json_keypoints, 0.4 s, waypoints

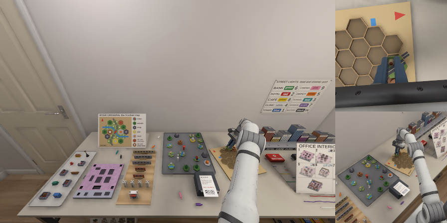R 660 -347 77, -6 29 -95, 98 20 0, 11. Base. Camera 15 150 770, 87 0 -50, 0 -100 0
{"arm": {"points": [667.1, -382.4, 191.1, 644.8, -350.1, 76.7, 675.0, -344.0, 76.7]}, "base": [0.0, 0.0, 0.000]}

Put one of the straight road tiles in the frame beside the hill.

{"arm": {"points": [667.1, -384.1, 189.2, 650.0, -351.1, 74.7, 669.8, -347.1, 74.7]}}
